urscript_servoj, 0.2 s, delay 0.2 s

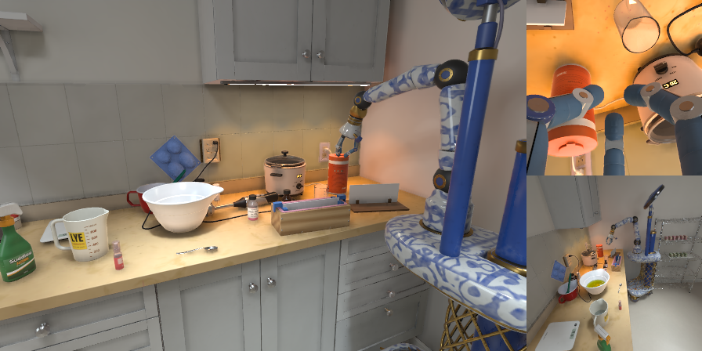R joints 9 3 23 107 -2 49 -31, 510 104 258, 36 8 -93, 64 70 31, 21, tips 0 -19 147, 16 9 147, -16 9 146. Torso joints 580. Base. Camera -538 938 497, 89 -38 -25, -39 -92 -1
servoj([0.1624, 0.0504, 0.4046, 1.8636, -0.0324, 0.8530, -0.5375])
rq_move(217)
set_thumb([0.000, -0.019, 0.147])
set_index([0.016, 0.009, 0.147])
set_middle([-0.016, 0.009, 0.146])
set_torso([0.580])
set_base([0.000, 0.000, 0.0000])

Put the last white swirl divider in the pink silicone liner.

servoj([0.2658, 0.0782, 0.3067, 1.8709, -0.0112, 0.9862, -0.7055])
set_index([0.017, 0.009, 0.147])
